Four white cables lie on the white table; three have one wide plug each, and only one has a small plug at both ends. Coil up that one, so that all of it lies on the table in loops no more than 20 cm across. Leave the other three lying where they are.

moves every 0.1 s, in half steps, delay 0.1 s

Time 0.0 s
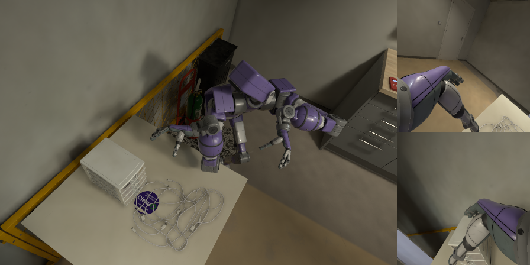C554 R487715386445545430418483554096t515488623i521606624m504606625r487607622e546772401 L609727388436557449438501579096t515512623i521394624m504394625r487393622e696719436

hold
R500494500e521490498 L500494500e497504497
R499480503e552468495 L499478503e493502494
R499462503e571446496 L499462503e491494493
R501452502e570432499 L501450502e490482495
R500448500e562428500 L500448500e491476499
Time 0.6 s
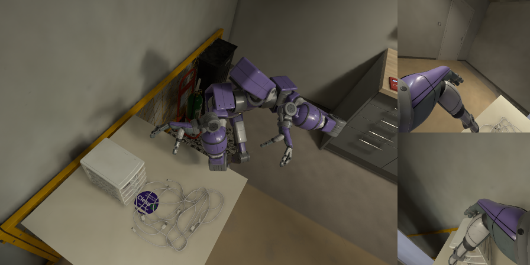C554 R486709387445545430417483554096t515488623i521606624m504606625r487607622e555766400 L608721389436557449439501579096t515512623i521394624m504394625r487393622e695719435

R502456499e551438504 L499458498e494478500
R501464497e545448511 L499466498e496480500
R501480497e542464514 L501480497e498490501
Re530482510 L501494497e498500501
hold
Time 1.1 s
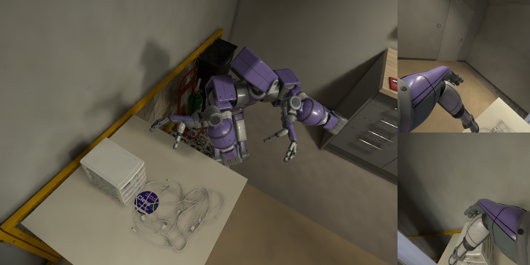C554 R487700386445545430418483554096t515488623i521606624m504606625r487607622e569750401 L608712388436557449439501579096t515512623i521394624m504394625r487393622e693713435

hold
hold
hold
Rm500499500
Ri498500500m500485500r500492501 L500500500
Ri496500500m500453485r500462496
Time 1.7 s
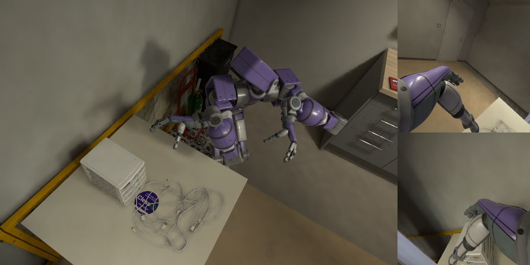C554 R487700386445545430418483554096t515488623i521606624m504606625r487607622e570749401 L608712388436557449438501579096t515512623i521394624m504394625r487393622e693714435

Ri495500500m501445465r502437471
Rm502458453r502446450
Ri498500500m502482464r503472454
Rr501495472
Rr500500490
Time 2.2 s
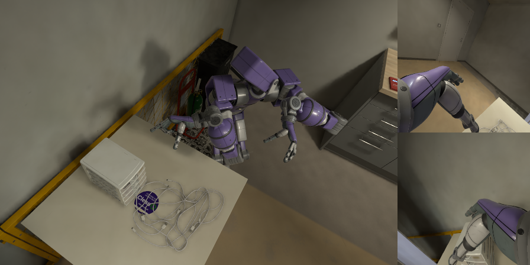C554 R487700386445545430418483554072t515488623i516604624m506544577r490539573e570749401 L608712388436557449438501579096t515512623i521394624m504394625r487393622e693714435

Rr500501495
R501508491503496501500t500505501i500495501
R502522478510488503500t500511501i500489501e483528507
R504540460517478504500t500512501i500489501e456550513
R504554443523468504500t500511500i499488496e433566520
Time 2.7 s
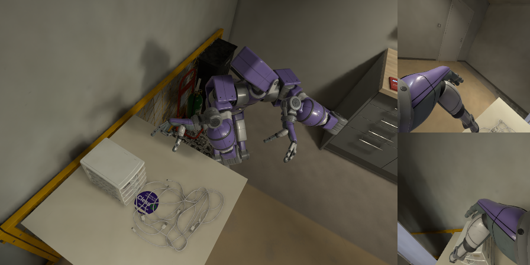C554 R487703383448547429415479548060t515496624i516597625m506544575r490540566e569752402 L609712388436557449438501579096t515512623i521394624m504394625r487393622e693714435

R506564433526462505500t500510494i500487487e422572530
R509568428528458506500t500512487i501486483e414570538
R509568428531458507500t500511483i501489487e416558539
R509570428530458506500t501509487i501490494e440542534
R509568428527460504500t501511494i501490499
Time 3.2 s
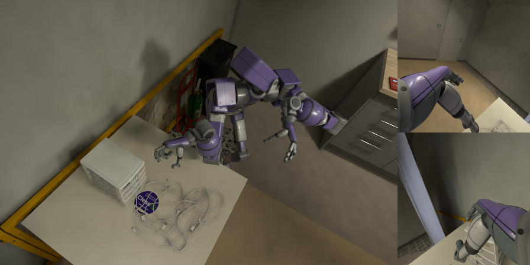C554 R490721365470564429406466509031t516514610i516576608m506544575r490540566e549770411 L608712388436557449438501579096t515512623i521394624m504394625r487393622e693714435

R509568428528458506500t501511498i501488500
R507570429528458506500t501512499i501493500
R503572430531456507500i501495500
R503572435528458506500i501497500
R502574439526462507500t500503500i500499500e458506514
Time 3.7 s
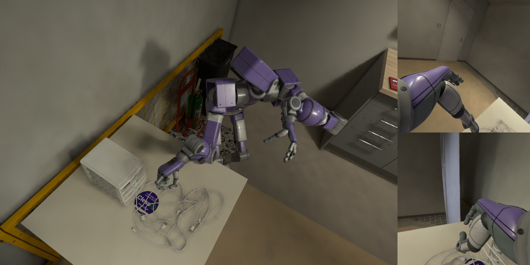C554 R492741346491581442414465464010t517529606i518564608m506543575r490540566e541774415 L608712388436557449438501579096t515512623i521394624m504394625r487393622e693714435

R499578442524466506500t500498499i501495498m500500499r500500499e459506516
R494582446520470503500t500498500i500499500r500500501e471506513
R492586452516474502500t500501500i500499500r500500501
R491590454517476504500t500506498i500496498m500500498r500500499
R488590458517476504500t500501500i499500500m500500501r500500499
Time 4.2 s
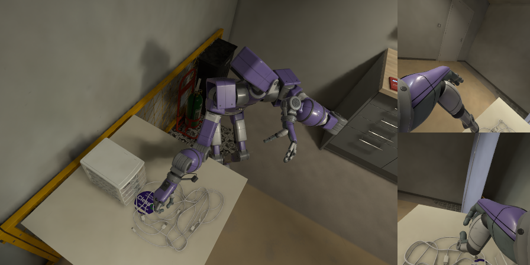C554 R491764333502591459429472435007t517530606i518561608m506543574r490540566e533776419 L609712388436557449438501579096t515512623i521394624m504394625r487393622e693714435

R489592459517476504500t500501500i500499500m500500501
R488586464515476505500i499503501r500500501
R490572469512480504500t500501501
R491558476510484503500
R495544482507488502500
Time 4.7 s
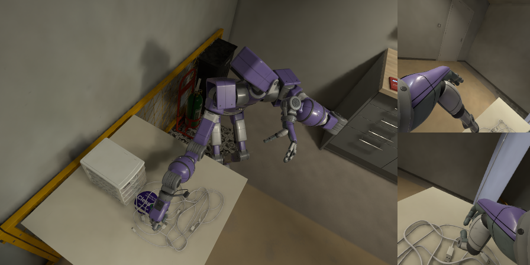C554 R488786324506596474445481419005t517532606i518562607m506543574r490540566e527774419 L608712388436557449438501579096t515512623i521394624m504394625r487393622e693714435

R498526488504492500500
hold
R499502498
hold
hold
R507520495504498500500
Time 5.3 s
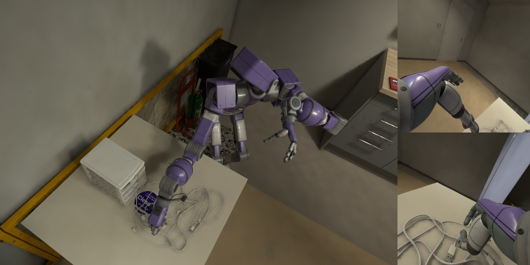C554 R488790322506597477449483415005t517533607i518562607m506543574r490540566e525772418 L608712388436557449438501579096t515512623i521394624m504394625r487393622e693714435

R513542489509494501500
R515554483509492501500
R513554484509492501500
R509540490506494500500
R505524496
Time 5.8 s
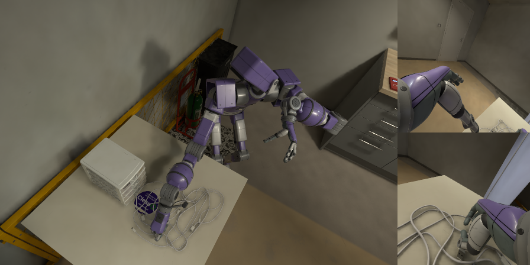C554 R491802319507599484454489412005t517533607i518562607m506543574r490540566e525770417 L608712388436557449438501579096t515512623i521394624m504394625r487393622e693714435

R501514497
R501510497
hold
hold
hold
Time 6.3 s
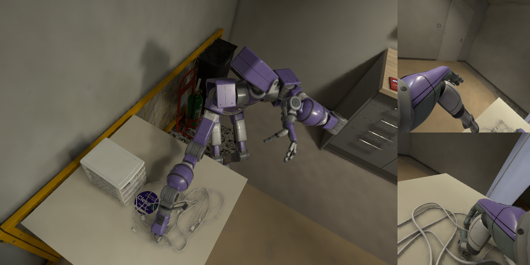C554 R491804318508599485455490411005t518533606i518562607m506543574r490540566e526769416 L609712388436557449438501579096t515512623i521394624m504394625r487393622e693714435

hold
Rt500499500
Rt499502500i500498500
Rt500505500i501496500
Rt500504500i501496500
Ri501495500
Rt500501500i500495500
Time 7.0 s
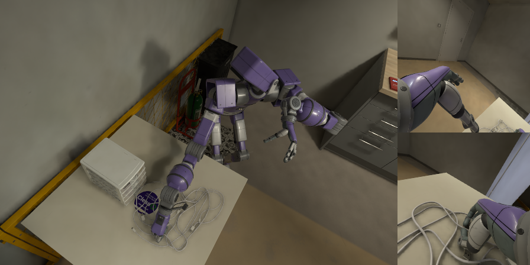C554 R491805318507599485455490411000t518537606i519558608m506543574r490540566e526770416 L608712388436557449438501579096t515512623i521394624m504394625r487393622e693714435

Ri500495500
Rt499502500i500495500
Ri501495500
Rt500504500i501495499
Rt500505499i501495498
Rt500501499i500499499
Rt500503497i500496497m500500499r500500499
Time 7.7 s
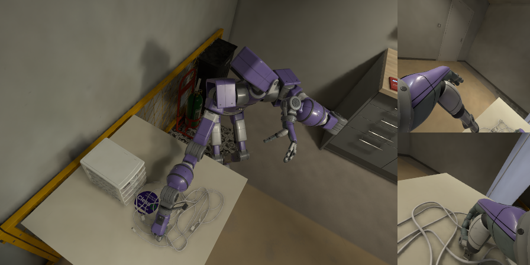C554 R491805318507598484455489411000t518538608i519552609m506543574r490540566e526770416 L608712388436557449438501579096t515512623i521394624m504394625r487393622e693714435

Rt500505496i501494496m500500497r500500497
hold
Rm500500497r500500497
Rm500500497r500500497
Rm500500497
Rm500500497r500500497
R500494500m500500497r500501497
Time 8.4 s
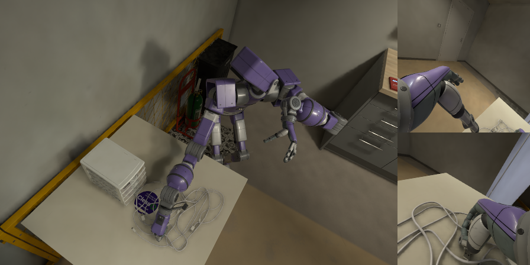C554 R491805318507599484455489411000t518538607i519552608m507544569r490540561e526770416 L608712388436557449438501579096t515512623i521394624m504394625r487393622e693714435

R500488500m500500497
R500484500r500501498
R500482500m500501498r500501499
R500474500r500501499
R500466500
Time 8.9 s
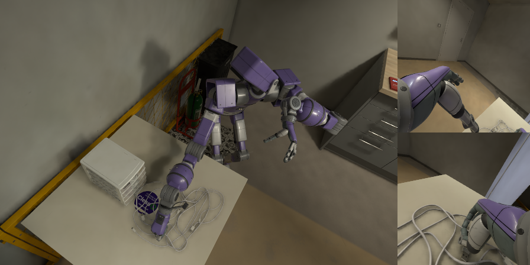C554 R491802318507598484455489411000t518538607i519552608m507544565r490542558e525769416 L608712388436557449438501579096t515512623i521394624m504394625r487393622e693714435

R500460500
R500458500
R500472500
hold
hold
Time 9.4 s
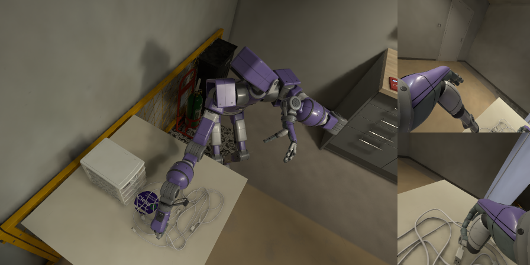C554 R491792318507598484455489411000t518538607i519552608m507545565r490542557e525767414 L608712388436557449438501579096t515512623i521394624m504394625r487393622e693714435

hold
R501482502497498503500
R504462505495496504500
R507440508492492507500
R506424510489490511500
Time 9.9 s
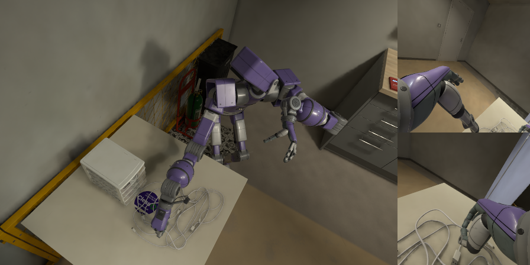C554 R492787319506598482457486411000t518538607i519552608m507545565r490542557e525768415 L608712388436557449438501579096t515512623i521394624m504394625r487393622e693714435

R507416512489490511500
R508416514489490511500
R507418517487488510500
R507418519484488508500e496500501
R508420521482488509500e496498501
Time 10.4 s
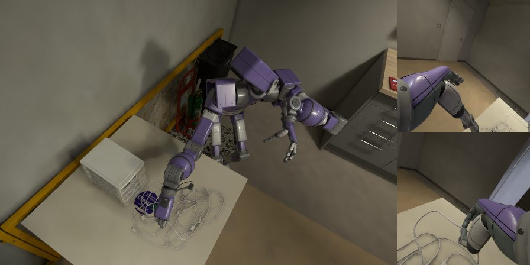C554 R493764322498596470468471410000t518538607i519552608m507545565r490542557e523768416 L608712388436557449438501579096t515512623i521394624m504394625r487393622e693714435

R508420521482486509500e492496501
R507420523484486508500
R509422522483488507500t500505498
R509420524483488507500
R509420524482488505500
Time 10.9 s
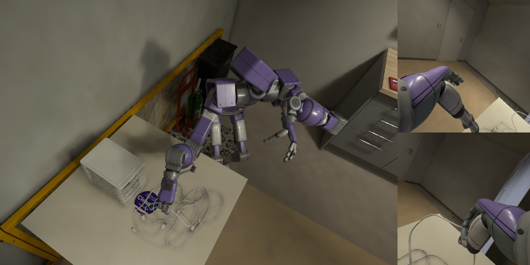C554 R496743328495589455482454413000t518538607i519552608m507545565r490542557e521766416 L609712388436557449438501579096t515512623i521394624m504394625r487393622e693714435

R509422524482490505500
R509420524482490503500
R511422524484488502500
R511424524484488504500
R510432520486490503500
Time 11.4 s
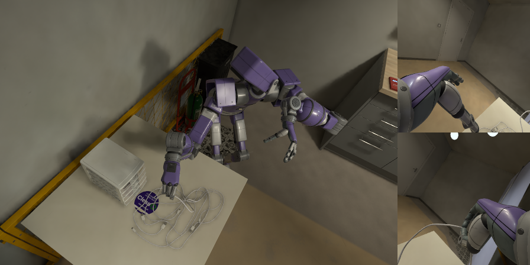C554 R499721334497580440492440420000t518538607i519552608m507545565r490542557e517761414 L608712388436557449438501579096t515512623i521394624m504394625r487393622e693714435

R510444515488492502500e501478487
R508458510490494502500
R505472507494496500500
R501486504
R501494502
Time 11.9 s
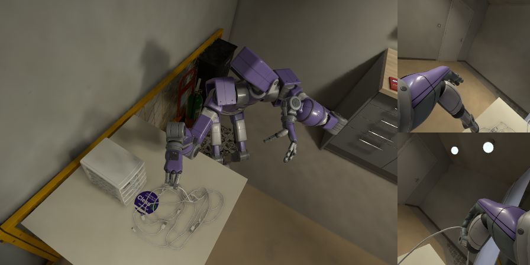C554 R501708337499575433498433425000t518538607i519552608m507545565r490542557e516756411 L608712388436557449438501579096t515512623i521394624m504394625r487393622e693714435

hold
R500500500498500501500
hold
R500502500500500500500
hold
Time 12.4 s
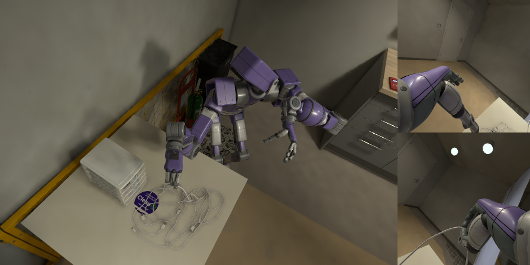C554 R501708337499574433498433426000t518538607i519552608m507545565r490542557e516756411 L608712388436557449438501579096t515512623i521394624m504394625r487393622e693714435

R500500500500502500500
R499500503496510501500
R500500504493520503500
R498500507488532507500
R495500510484542508500
R494502513482548509500
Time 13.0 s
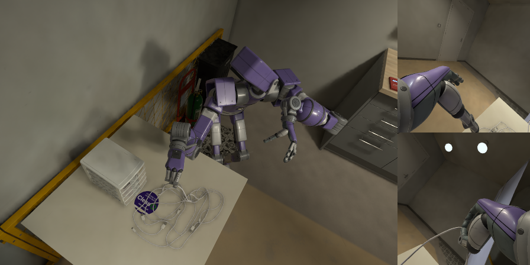C554 R500708338487571430490429430000t518538607i519552608m507545565r490542557e518760413 L608712388436557449438501579096t515512623i521394624m504394625r487393622e693714435

R494502513480548510500
R494502511480548510500
R493502509482548509500
R491502510482548509500
R490502508483548511500
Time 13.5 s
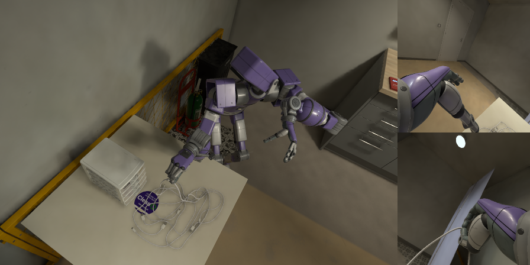C554 R497708341451556433470417453000t518538607i519552608m507545565r490542557e528769415 L608712388436557449438501579096t515512623i521394624m504394625r487393622e693714435

R488502509486548514500
R487502510489550517500
R487500510492550518500
R487498510493548520500
R487498510493550522500
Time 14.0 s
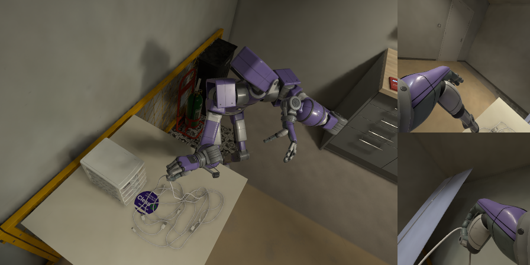C554 R492708345420540456466408478000t517538607i519552608m507545565r490542557e538773414 L609712388436557449438501579096t515512623i521394624m504394625r487393622e693714435

R486496508495550519500
R486492508495550519500
R487490510493548520500
R486478514495542519500
R487466516498532516500
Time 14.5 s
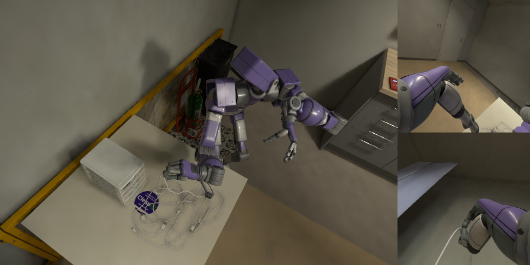C554 R488705349403522495478402497000t517538607i519552608m507545565r490542557e537767410 L609712388436557449438501579096t515512623i521394624m504394625r487393622e693714435

R493454516500524511500
R501446514500518506500
R511440511
R516440507501502502500
R514452503
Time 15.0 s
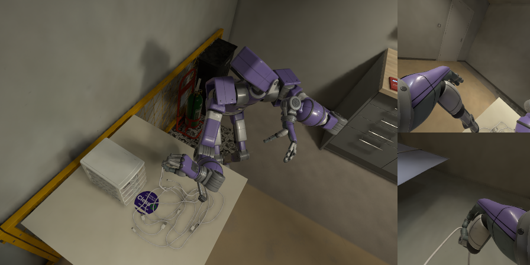C554 R487692353402513515487401502000t517538607i519551608m507545565r490542557e536758405 L608712388436557449438501579096t515512623i521394624m504394625r487393622e693714435

R511466500
R506482500
hold
hold
hold
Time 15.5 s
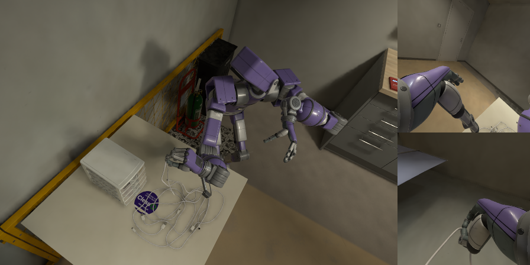C554 R490685354402512515488401501000t517538607i519551608m507545565r490542557e537754402 L608712388436557449438501579096t515512623i521394624m504394625r487393622e693714435

hold
hold
hold
hold
hold
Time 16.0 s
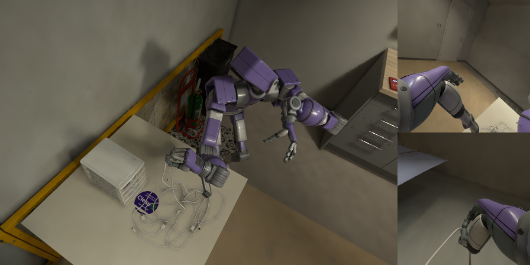C554 R490685354402512515488401501000t517538607i519551608m507545565r490542557e537754402 L608712388436557449438501579096t515512623i521394624m504394625r487393622e693714435

hold
hold
hold
hold
hold
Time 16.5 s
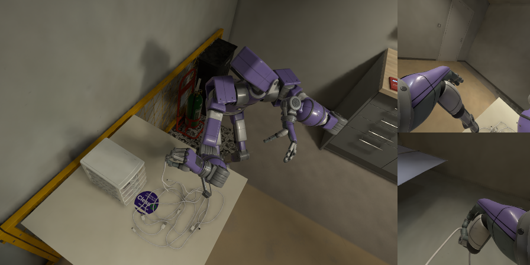C554 R490685354402512515488401501000t517538607i519551608m507545565r490542557e537754402 L609712388436557449438501579096t515512623i521394624m504394625r487393622e693714435

hold
hold
hold
R502500499
hold
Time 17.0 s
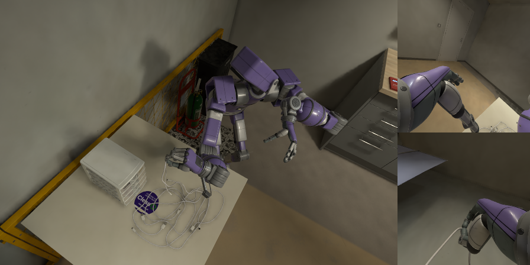C554 R490685354402512515488401501000t517538607i519551608m507545565r490542557e537754402 L608712388436557449438501579096t515512623i521394624m504394625r487393622e693714435

hold
hold
hold
hold
hold
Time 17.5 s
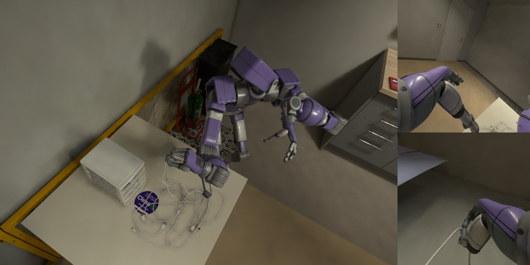C554 R490685353402512515488401501000t517538607i519551608m507545565r490542557e537754402 L608712388436557449438501579096t515512623i521394624m504394625r487393622e693714435

hold
hold
hold
hold
hold
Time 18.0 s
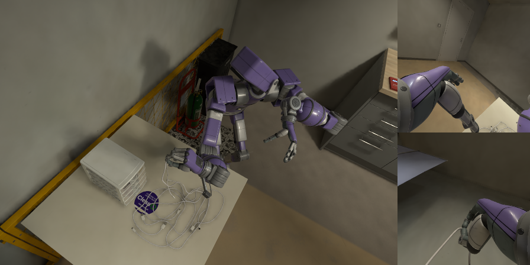C554 R490685353402512515488401501000t517538607i519551608m507545565r490542557e537754402 L608712388436557449438501579096t515512623i521394624m504394625r487393622e693714435

hold
hold
hold
hold
hold
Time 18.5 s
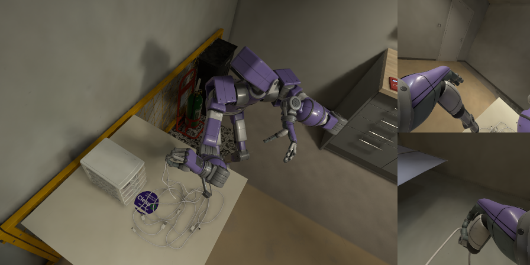C554 R490685353402512515488401501000t517538607i519551608m507545565r490542557e537754402 L608712388436557449438501579096t515512623i521394624m504394625r487393622e693714435

hold
hold
hold
hold
hold
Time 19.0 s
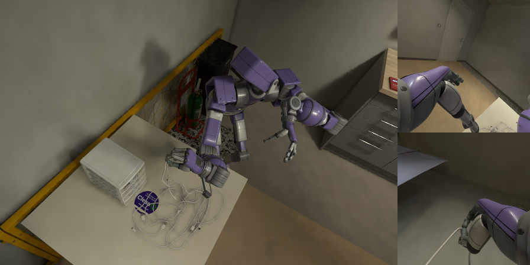C554 R490685353402512515488401501000t517538607i519551608m507545565r490542557e537754402 L608712388436557449438501579096t515512623i521394624m504394625r487393622e693714435

hold
hold
hold
hold
hold
R510476503500486500500
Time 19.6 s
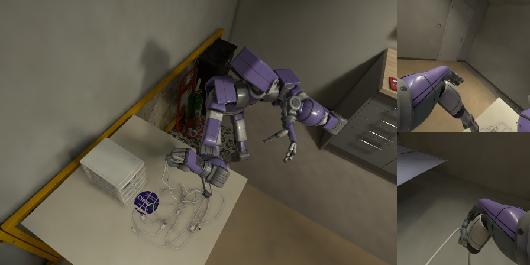C554 R490685353402512515488401501000t517538607i519551608m507545565r490542557e537754402 L608712388436557449438501579096t515512623i521394624m504394625r487393622e693714435

R522448507499468498500
R537416513499446496500
R546396519499432498500e530482488
R551384525497424499500e529462480
R550384530497424499500e527440475
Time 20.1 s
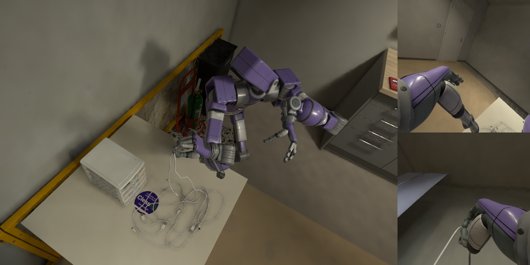C554 R497669354403515479486401497000t517538607i519551608m507545565r490542557e542752401 L609712388436557449438501579096t515512623i521394624m504394625r487393622e693714435

R551378532500424500500e519408471
R554374533502424499500e509380473
R552372535502424499500
R548374535504424499500
R544370537506424498500
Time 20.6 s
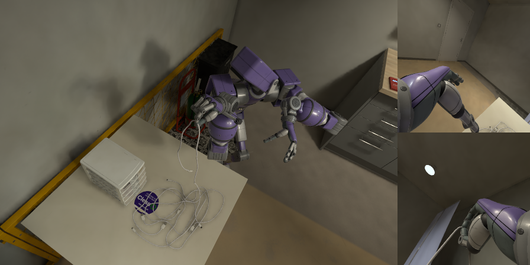C554 R512636360439516423490401488000t517538607i519551608m507545565r490542557e547726394 L609712388436557449438501579096t515512623i521394624m504394625r487393622e693714435

R540374536508428499500
R534388532508436499500
R525410525508448499500
R518430519506460500500
R511450513504470499500
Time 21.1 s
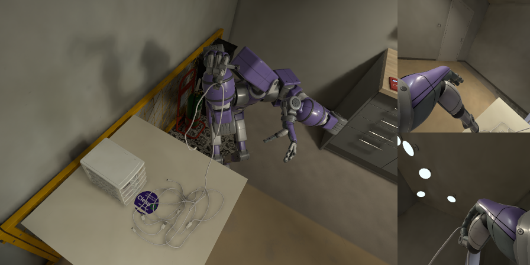C554 R524605368493522403499402478000t517538607i519551608m507545565r490542557e546686402 L608712388436557449438501579096t515512623i521394624m504394625r487393622e693714435

R506474504
hold
hold
hold
hold
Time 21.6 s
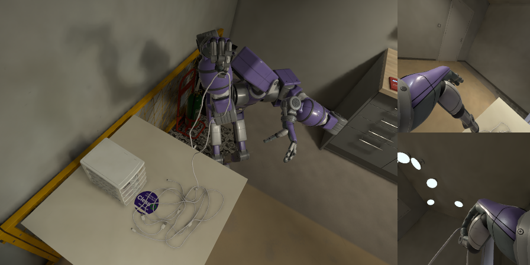C554 R527599370506524403502403476000t517538607i519551608m507545565r490542557e545678407 L609712388436557449438501579096t515512623i521394624m504394625r487393622e693714435

R500500500500498500500
hold
R500500500500500500500
hold
hold
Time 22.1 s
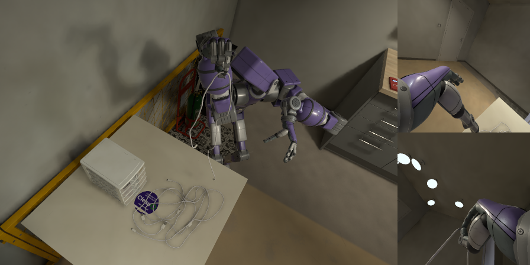C554 R527599370507524403502403476000t517538607i519551608m507545565r490542557e545678407 L608712388436557449438501579096t515512623i521394624m504394625r487393622e693714435

hold
hold
hold
hold
hold
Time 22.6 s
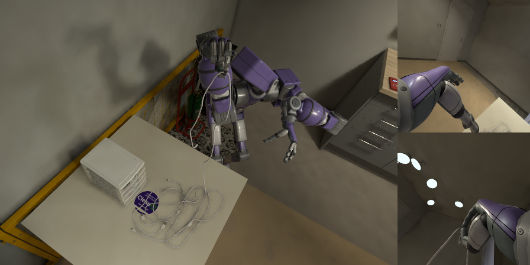C554 R527599370506524403502403476000t517538607i519551608m507545565r490542557e545678407 L608712388436557449438501579096t515512623i521394624m504394625r487393622e693714435

hold
hold
hold
hold
hold
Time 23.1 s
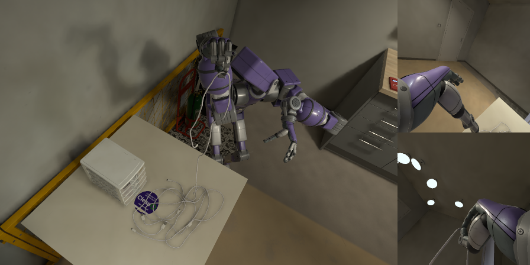C554 R527599370506524403502403476000t517538607i519551608m507545565r490542557e545678407 L608712388436557449438501579096t515512623i521394624m504394625r487393622e693714435

hold
hold
hold
hold
hold
